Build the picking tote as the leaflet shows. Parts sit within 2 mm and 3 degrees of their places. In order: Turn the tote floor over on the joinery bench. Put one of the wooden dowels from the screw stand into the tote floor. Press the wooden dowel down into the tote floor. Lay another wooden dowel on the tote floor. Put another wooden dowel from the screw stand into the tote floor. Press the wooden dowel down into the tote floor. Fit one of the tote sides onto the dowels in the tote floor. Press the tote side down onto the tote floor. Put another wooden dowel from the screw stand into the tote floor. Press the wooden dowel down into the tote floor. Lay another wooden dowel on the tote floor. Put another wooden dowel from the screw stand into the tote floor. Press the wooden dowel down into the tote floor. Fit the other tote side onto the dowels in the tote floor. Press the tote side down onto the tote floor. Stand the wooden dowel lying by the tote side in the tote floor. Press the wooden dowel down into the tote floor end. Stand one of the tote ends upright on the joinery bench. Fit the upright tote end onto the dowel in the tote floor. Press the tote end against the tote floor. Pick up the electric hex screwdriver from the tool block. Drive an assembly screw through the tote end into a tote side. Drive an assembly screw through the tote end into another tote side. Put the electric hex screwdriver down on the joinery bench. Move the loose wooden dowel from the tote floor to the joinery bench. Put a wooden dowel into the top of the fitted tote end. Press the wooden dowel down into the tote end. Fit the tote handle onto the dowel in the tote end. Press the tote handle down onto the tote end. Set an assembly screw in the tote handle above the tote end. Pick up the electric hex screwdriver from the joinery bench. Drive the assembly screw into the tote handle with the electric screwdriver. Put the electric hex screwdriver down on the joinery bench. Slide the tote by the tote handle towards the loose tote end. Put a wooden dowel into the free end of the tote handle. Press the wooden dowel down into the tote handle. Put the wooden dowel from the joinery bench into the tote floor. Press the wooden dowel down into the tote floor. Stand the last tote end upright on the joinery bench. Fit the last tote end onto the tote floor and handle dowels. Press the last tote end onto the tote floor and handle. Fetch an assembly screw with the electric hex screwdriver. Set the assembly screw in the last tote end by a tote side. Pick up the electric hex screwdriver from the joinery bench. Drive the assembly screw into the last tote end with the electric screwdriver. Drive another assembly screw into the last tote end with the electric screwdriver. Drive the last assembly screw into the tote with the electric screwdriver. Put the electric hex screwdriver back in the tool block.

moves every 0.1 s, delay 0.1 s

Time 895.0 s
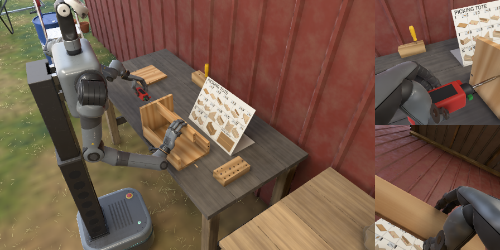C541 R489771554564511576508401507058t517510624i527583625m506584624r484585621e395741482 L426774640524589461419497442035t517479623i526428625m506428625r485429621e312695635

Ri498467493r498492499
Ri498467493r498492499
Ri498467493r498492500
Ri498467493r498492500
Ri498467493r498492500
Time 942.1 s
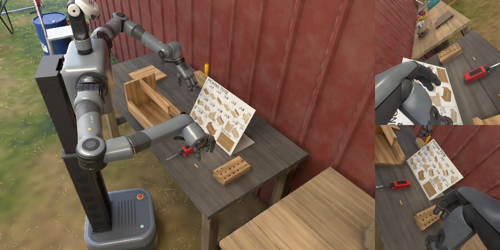C541 R515735474500600500540499591042t517517623i526576624m506576625r485576621e427675415 L493743610500600500428500569065t517494623i527413625m506413624r484413621e399671666

L498500502 B484499565
R499500501 B482499570
R500500500 B481499573
L499499499 B481499574
B482499572
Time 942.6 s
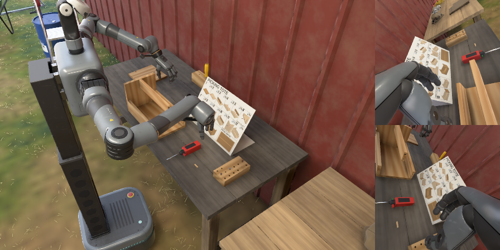C541 R517735508500600500516500599042t517517623i526576624m506576625r485576621e447675428 L462743634500600500413500549065t517494623i527413625m506413624r484413621e357671664

B483499568
B484499563
B487499554
B489499544
R501500499 B492499532
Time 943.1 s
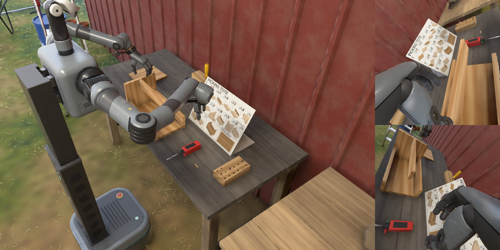C541 R511735540500600500491500600042t517517623i526576624m506576625r485576621e464675446 L426743649500600500403500525065t517494623i527413625m506413624r484413621e317671652

L502500499 B495500519
R501501499 B498500507
R501501498 L503500500
hold
hold
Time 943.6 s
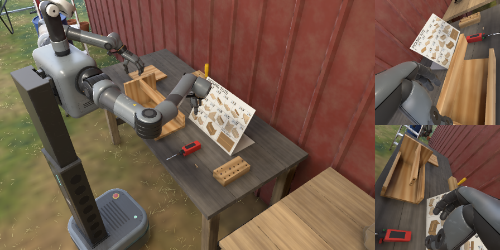C541 R508735548500600500484500599042t517517623i526576624m506576625r485576621e467675450 L416743651500600500402500519065t517494623i527413625m506413624r484413621e307671647

L499500500
hold
hold
hold
hold
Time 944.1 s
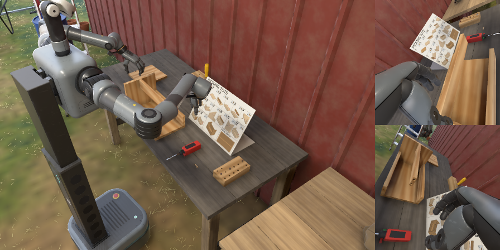C541 R508735548500600500485500599042t517517623i526576624m506576625r485576621e467675450 L416743651500600500402500519065t517494623i527413625m506413624r484413621e308671647

Rt500499500i500502501m500499500
Rt500492501i501510502m500489495r501493498
Rt500481501i502520501m500475478r502475484
Rt500475499i502524499m500471459r502466465
Rt500478497i502518497m500481462r501475457
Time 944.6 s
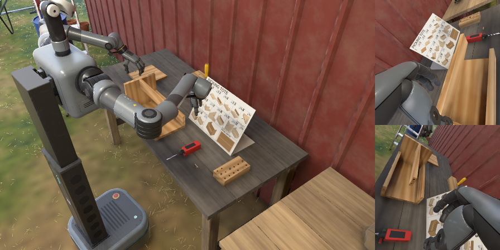C541 R508735548500600500484500599049t517509625i527587626m506562617r486565616e467675450 L416743651500600500402500519065t517494623i527413625m506413624r484413621e308671647

Rm500494478r500489467
Rm500498492r500499482
Rm500500495r500500492
Rm500500496r500500495
hold
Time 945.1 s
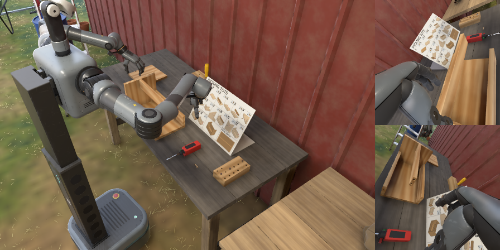C541 R508735548500600500484500599069t517487622i529601625m506543578r487540569e467675450 L416743651500600500402500519065t517494623i527413625m506413624r484413621e308671647

Rr500500499
hold
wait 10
R512512493500508500500t500510502i500499500
R524523486501516500500t500515502i499494500
R528528482501518500500t500517501i499491499
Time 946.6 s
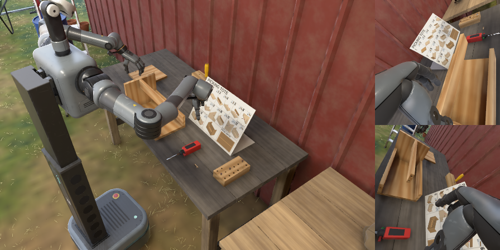C541 R512738546500600500493500600063t517492623i528598626m506544575r487540567e466675450 L416743651500600500402500519065t517494623i527413625m506413624r484413621e308671647

R528528482500518500500t500513500i499492499
R528528483500519499500t500512500i499492499
R528527484501519499500t500513500i499489500
R528527484501518499500t500515500i499488500
R528527484501518499500i499488500
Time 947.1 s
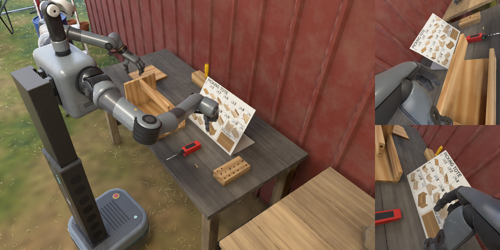C541 R527754536500600502528498596032t517515624i527583625m506544575r487540567e465681449 L417743651500600500402500519065t517494623i527413625m506413624r484413621e308671647

R528527483500519499500t500507500i499488500
R528527483500519500500t500506500i499488500
R528527483501519499500t500507500i499489500
R528527483501519499500t501511497i499487496m500500499r500500499
R528527484500518499500t500499500i500498500m500500499r500500499
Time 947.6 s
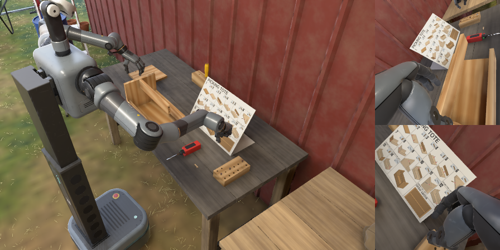C541 R543769527501600502559497580010t517527624i525564625m506544575r487540567e464691452 L417743651500600500402500519065t517494623i527413625m506413624r484413621e308671647

R528527484500518499500t499500500i500500501r500500501
R528527483500519499500t502516495i499484494m500500499r500500499
R529527483500519499500t500500501i500501500m500500501r500500501
R529528483501519499500t500497501i501505501m500500501
R528527483501519499500
